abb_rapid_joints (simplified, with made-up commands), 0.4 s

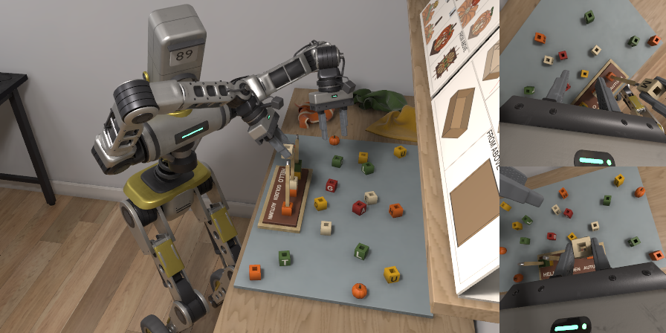R joints 142 2 -102 107 99 -53 74, 357 142 260, 52 37 -77, 59 -81 0, 29. L joints 134 68 -101 111 109 -91 20, 409 275 277, 34 -16 -93, -43 -90 0, 47. Torso joints 335. Base. Camera 1155 -653 1027, -62 51 -59, 66 75 -4
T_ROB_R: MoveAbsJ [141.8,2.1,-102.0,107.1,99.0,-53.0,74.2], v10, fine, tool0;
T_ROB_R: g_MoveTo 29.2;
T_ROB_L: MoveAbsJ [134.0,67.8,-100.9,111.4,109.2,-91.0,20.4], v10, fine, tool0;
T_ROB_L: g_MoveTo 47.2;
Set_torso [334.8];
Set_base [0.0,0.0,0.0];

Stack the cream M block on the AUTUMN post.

T_ROB_R: MoveAbsJ [141.3,1.7,-102.8,108.0,97.4,-52.0,75.6], v20, fine, tool0;
T_ROB_R: g_MoveTo 0.0;
